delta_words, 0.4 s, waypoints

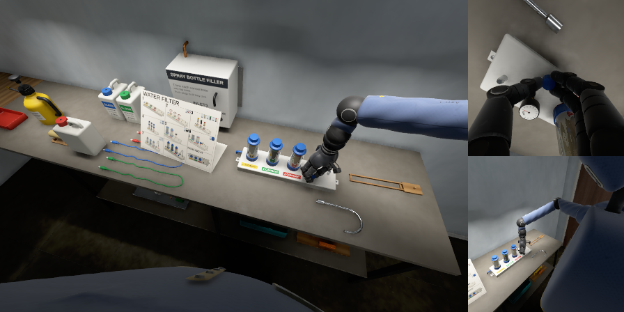R 350 772 477, -2 100 -2, -96 -3 -28, 11, tips 0 -16 174, 15 17 176, -15 17 177. Base. Camera 829, 0 79 61, 100 0 0

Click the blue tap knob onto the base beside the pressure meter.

R left 1 up 3 away 1 tipaway 0 close 11t500532482i500473488m500473488 B500500500
